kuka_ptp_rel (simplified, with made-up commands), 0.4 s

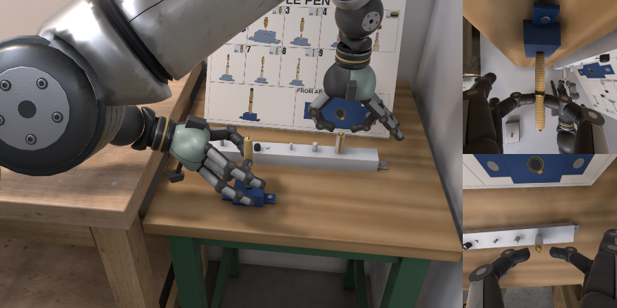R joints -27 122 -10 89 -49 28 -152, 428 -627 901, 0 0 -100, -22 -98 0, 28, tips 0 -24 129, 23 101 131, 0 22 130, -23 102 129. L joints 69 -13 -101 82 -11 -9 -24, 340 -440 915, -6 -93 -37, 99 -10 9, 9, tips 0 14 127, 23 -77 145, 0 -13 131, -23 -77 145. Torso joints 691. Base. Camera -276 -383 1405, 79 -3 -61, -6 -100 -4

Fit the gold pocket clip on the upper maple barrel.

R: PTP_REL {A1 -1.43, A2 -0.44, A3 0.53, A4 -0.19, A5 0.83, A6 -0.65, A7 0.30}
R: GRIP(28.2)
L: PTP_REL {A1 0.00, A2 0.02, A3 0.00, A4 0.06, A5 0.01, A6 -0.03, A7 -0.01}
L: GRIP(0.0)
L: SET_thumb({thumb_x 0.0, thumb_y 1.2, thumb_z 1.3})
L: SET_middle({middle_x 0.0, middle_y 0.1, middle_z -1.0})
